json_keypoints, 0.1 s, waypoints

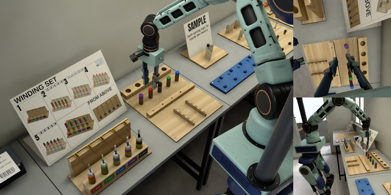R 550 96 135, -1 0 -100, 96 29 -1, 36. Base. Camera -303 677 1049, 60 -39 -70, -54 -84 1
{"arm": {"points": [551.6, 96.6, 255.4, 523.7, 88.1, 135.6, 577.3, 104.4, 135.1]}, "base": [0.0, 0.0, 0.000]}

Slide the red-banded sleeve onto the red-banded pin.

{"arm": {"points": [574.9, 78.3, 233.6, 547.4, 72.6, 113.7, 602.4, 83.1, 113.6]}, "base": [-0.1, 0.1, 0.000]}
